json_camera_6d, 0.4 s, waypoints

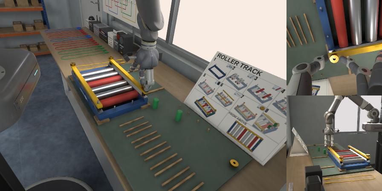R 6 -52 789, -8 81 59, -31 -58 76, 32, tips 0 -29 176, 30 124 158, 0 26 178, -30 121 160. Base. Camera 1363, 8 -81 -58
{"arm": {"position": [0.006, -0.052, 0.789], "rotation": [-0.948, 0.122, -0.296, -0.310, -0.578, 0.755], "gripper": 0.032, "thumb": [0.000, -0.029, 0.176], "index": [0.030, 0.124, 0.158], "middle": [0.000, 0.026, 0.178], "ring": [-0.030, 0.121, 0.160]}, "base": [0.000, 0.000, 0.000]}

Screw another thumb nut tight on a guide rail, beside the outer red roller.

{"arm": {"position": [0.006, -0.052, 0.789], "rotation": [-0.408, 0.507, -0.759, -0.910, -0.297, 0.291], "gripper": 0.032, "thumb": [0.000, -0.029, 0.176], "index": [0.030, 0.125, 0.156], "middle": [0.000, 0.026, 0.178], "ring": [-0.030, 0.124, 0.157]}, "base": [0.000, 0.000, 0.000]}
